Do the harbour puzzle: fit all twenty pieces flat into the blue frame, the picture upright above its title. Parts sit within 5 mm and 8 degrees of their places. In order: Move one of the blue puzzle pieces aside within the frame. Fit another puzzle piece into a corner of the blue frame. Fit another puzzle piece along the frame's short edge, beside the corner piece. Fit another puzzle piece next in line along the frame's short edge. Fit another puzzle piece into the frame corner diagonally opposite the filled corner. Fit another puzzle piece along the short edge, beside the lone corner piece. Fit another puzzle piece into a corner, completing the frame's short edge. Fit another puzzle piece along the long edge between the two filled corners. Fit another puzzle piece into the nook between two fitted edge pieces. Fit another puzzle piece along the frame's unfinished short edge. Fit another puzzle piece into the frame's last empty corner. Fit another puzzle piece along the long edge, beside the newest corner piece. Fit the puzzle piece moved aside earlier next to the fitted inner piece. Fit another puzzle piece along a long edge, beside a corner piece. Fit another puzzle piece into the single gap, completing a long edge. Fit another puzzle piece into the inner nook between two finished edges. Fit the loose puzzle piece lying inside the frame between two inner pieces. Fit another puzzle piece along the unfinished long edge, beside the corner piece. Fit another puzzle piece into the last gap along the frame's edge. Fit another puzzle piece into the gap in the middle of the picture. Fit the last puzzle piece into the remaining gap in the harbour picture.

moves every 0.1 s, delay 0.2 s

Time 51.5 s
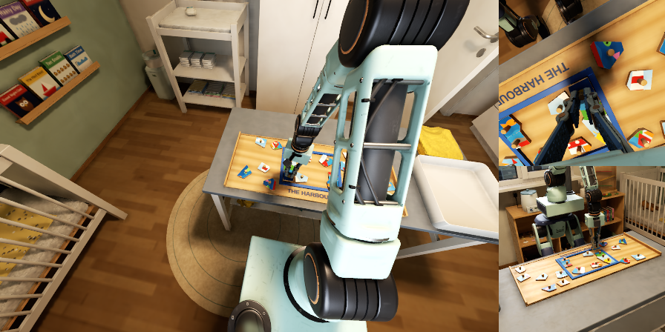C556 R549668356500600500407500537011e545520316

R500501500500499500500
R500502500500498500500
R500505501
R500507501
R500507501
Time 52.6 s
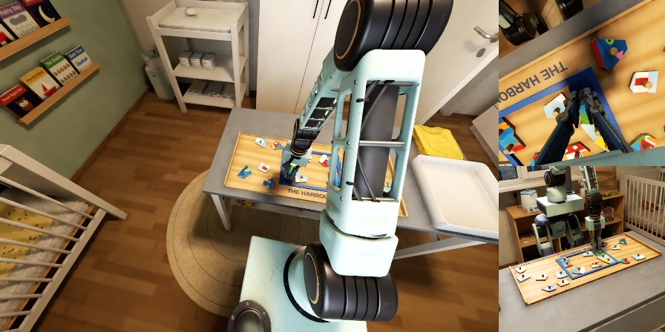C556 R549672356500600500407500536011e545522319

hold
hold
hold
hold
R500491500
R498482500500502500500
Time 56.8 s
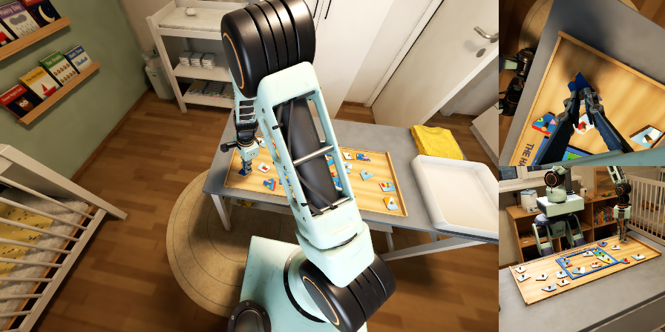C556 R501666362500600500446500584011e509526312

R547493493499467500500
R555497491499462500500
R559499490499459500500
R561500491500457500500
R563500490500455500500
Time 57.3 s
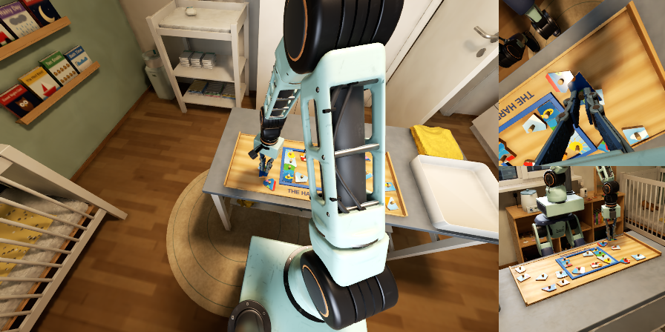C556 R524662358500600500409500542011e526518311

R563500490500455500500
R563500490500456500500
R563500490500457500500
R558500491500460500500
R552500492500464499500
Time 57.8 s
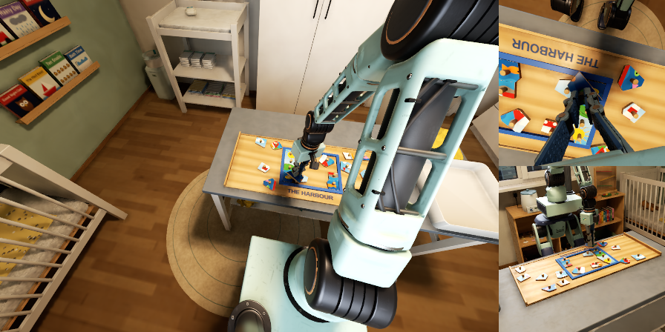C556 R559662353499600501408500460011e555516310

R541503493500471499500
R529506496500480499500
R517511498500488499500
R507517499500494500500
R502515500
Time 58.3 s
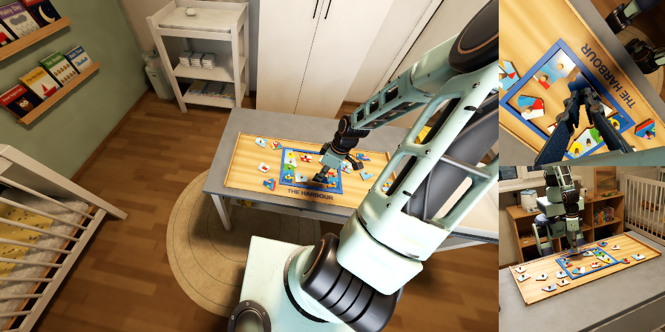C556 R581663350500600500442500418011e575518304

R501508500
hold
hold
R500500500500499500500
R500502499
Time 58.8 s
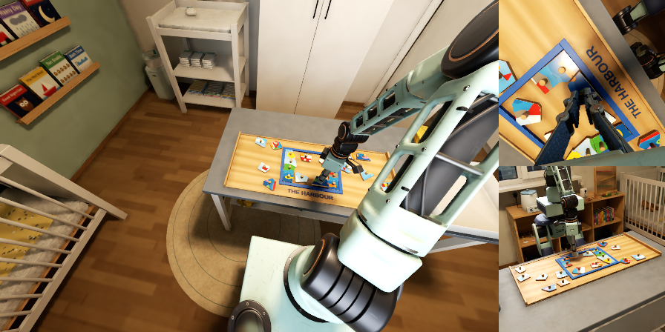C556 R583668350500600500445500417011e578522308

R500505499
R500507500
R500507500
R501505498
hold
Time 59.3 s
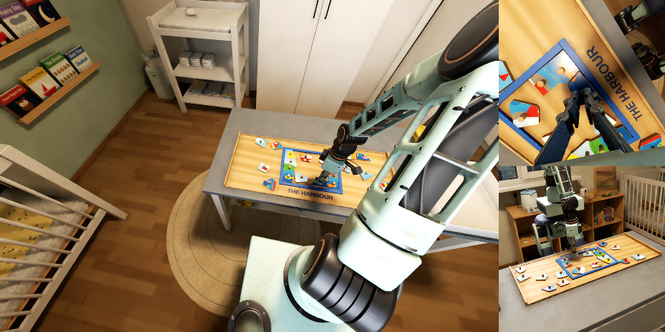C556 R583671350500600500446500416011e578523309

hold
hold
R500500500500499500513
hold
R500500500500500500500
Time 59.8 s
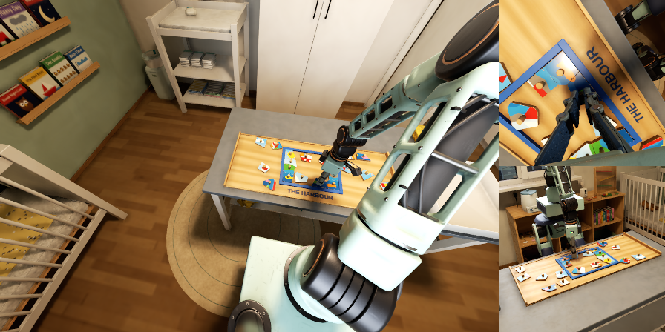C556 R583672349500600500446500416011e578524309

hold
hold
hold
R500490500
R501481502500502500500
R504481509500508500500
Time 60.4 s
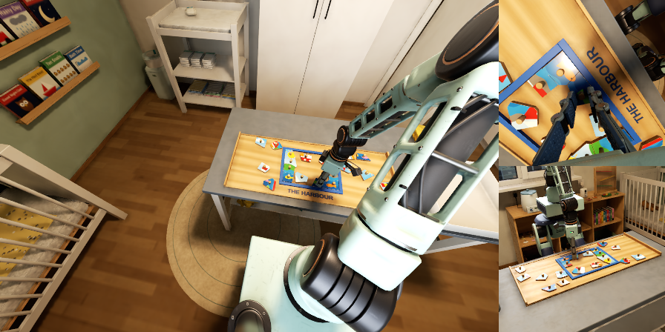C556 R583671349500600500446500416024e578524309

R508487518500514500500
R515492531499518500500
R520495541499520500500
R522498547500520500500
R521501545501517500500
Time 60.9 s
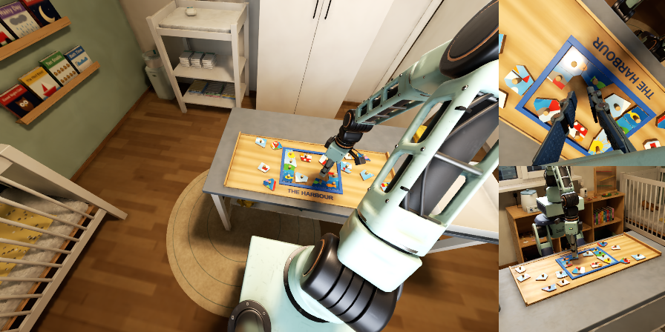C556 R588663360500600500428500430024e578522308

R518505535501512500500
R512509525500507499500
R506507513501504499500
hold
R501500499501500500500
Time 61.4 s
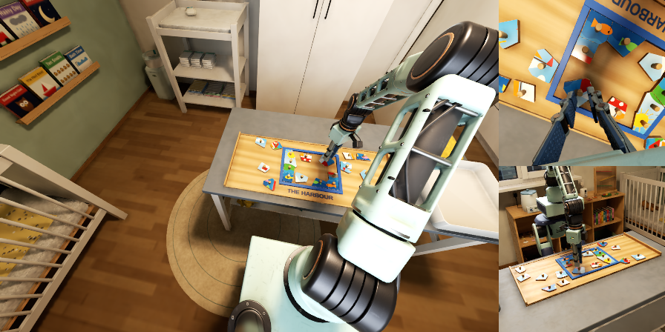C556 R597665379500600499414499450024e580534318

hold
R500501500
R500506500
R500512499
R500513499
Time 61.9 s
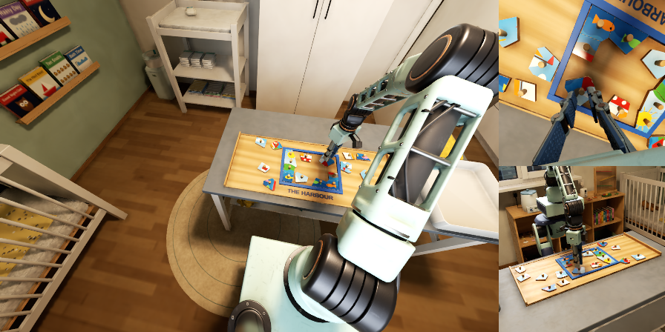C556 R597666379500600501413500450024e580534319

R500510500
R500506500
hold
hold
hold
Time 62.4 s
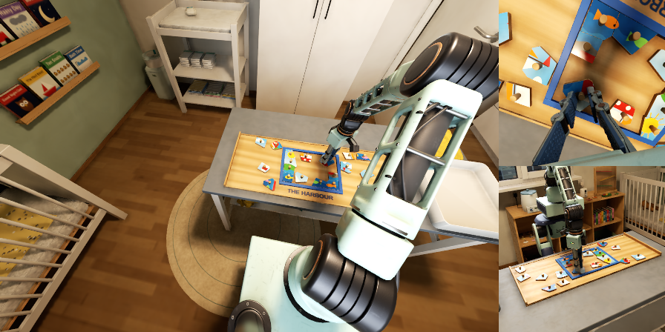C556 R597671379500600500413500450024e581538321

R500500500500500500476
hold
hold
hold
hold
hold
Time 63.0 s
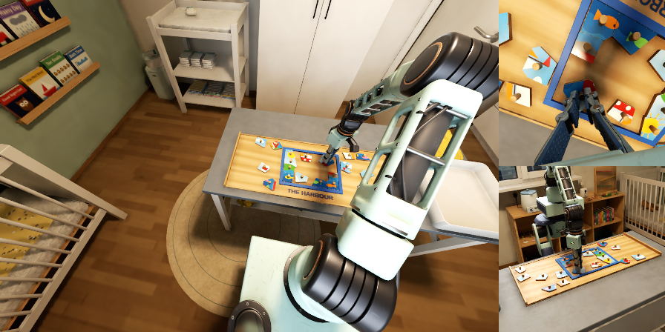C556 R597671379500600501413500450011e581537321

R500496500
R500488500
R499482497500503500500
R496481492500508500500
R493483487499516500500
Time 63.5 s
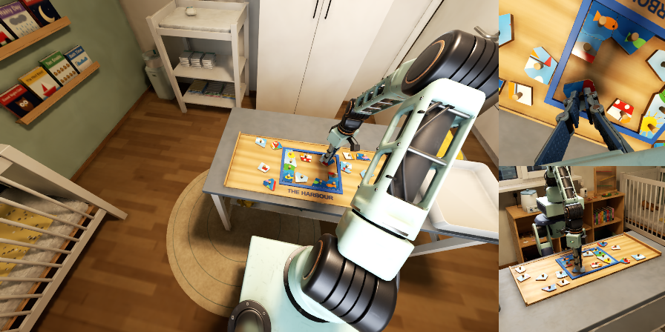C556 R597669379500600501413500450011e581536320

R491488484499524500500
R490494482499529500500
R490497480500531500500
R489499480500531500500
R490500481499530500500
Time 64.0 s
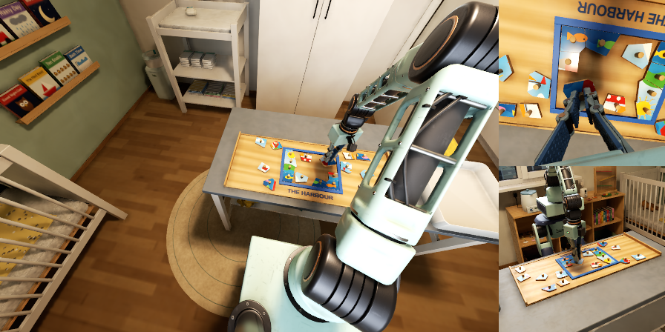C556 R594661372500600500401500483011e574527315

R491503483499526500500
R492507485499519500500
R494512489500512500500
R498517495500505500500
R499515498
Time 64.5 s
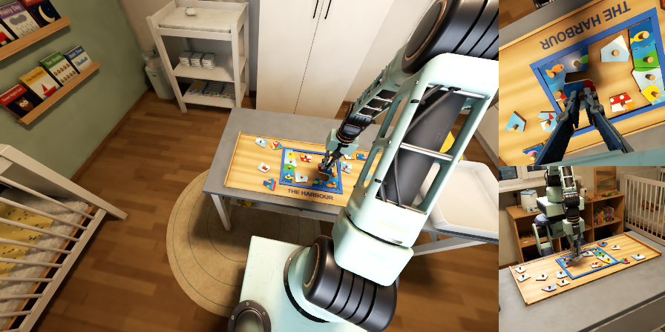C556 R588663362500600500406500533011e567522314

R500507500500500500500
hold
hold
R499501500
R499503500500499500500
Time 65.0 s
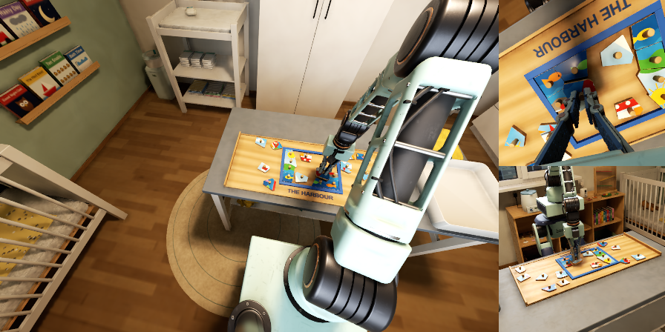C556 R588668360500600500407500538011e568525316

R499506500
R500508500
R501507499
R501505498
hold
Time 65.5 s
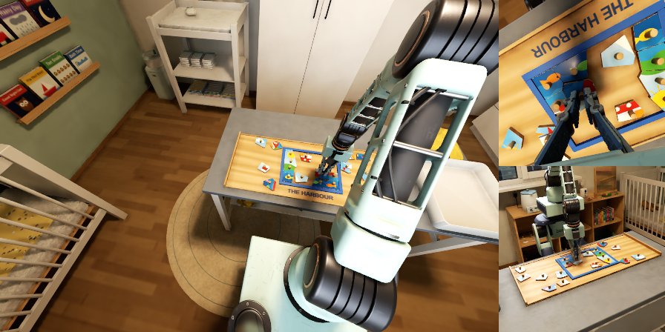C556 R587670360500600500407500537011e568526317

hold
R500502497
R501502496
R501502496500501500500
hold
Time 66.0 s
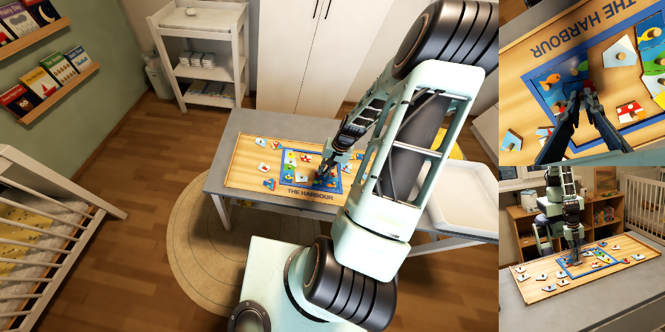C556 R588671360500600500407500537011e568527318

hold
R500501499499500500513
hold
hold
hold
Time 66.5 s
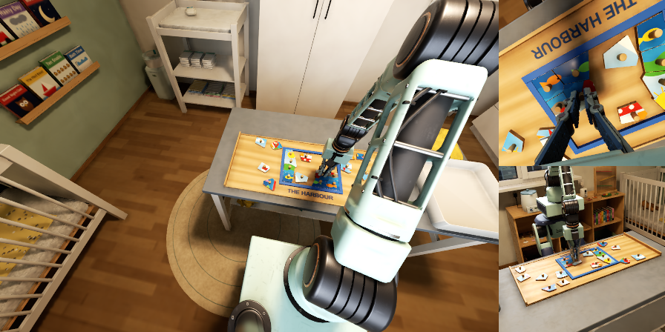C556 R588671359500600501407500537012e569526317

R500500500
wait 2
R500490500
R498481500500498500500
R490481501500491500500
R480486503500483500500
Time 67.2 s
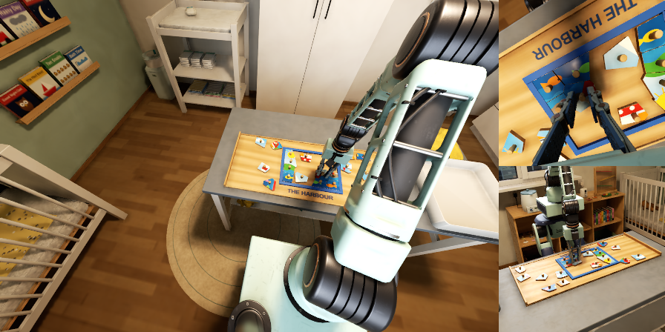C556 R588670359500600500407500537024e568526317

R466491506500475500500
R454495508500469500500
R445499508500464500500
R440500509500461500500
R436500510500460501500
